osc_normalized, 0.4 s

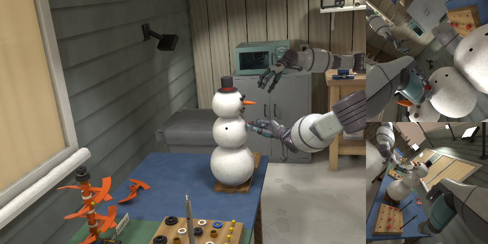R 718 -344 356, 46 32 -83, 33 80 49, 78, tips 21 9 153, 30 107 154, 6 107 154. L 752 122 298, 98 -4 22, 4 100 -1, 8, tips 21 -39 153, 23 -78 155, 9 -56 79. Base. Camera 484 1828 914, 31 -90 -32, -95 -30 -10

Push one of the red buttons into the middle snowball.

[0.000, 0.000, 0.000, 0.000, 0.000, 0.000, -0.31, 0.000, 0.000, 0.000, 0.000, 0.000, 0.000, 0.000, 0.000, 0.000, 0.003, -0.002, -0.001, 0.000, 0.000, 0.000, 0.81, -0.002, 0.024, 0.003, -0.004, -0.030, 0.004, 0.000, 0.000, 0.000, 0.000, 0.000, 0.000]
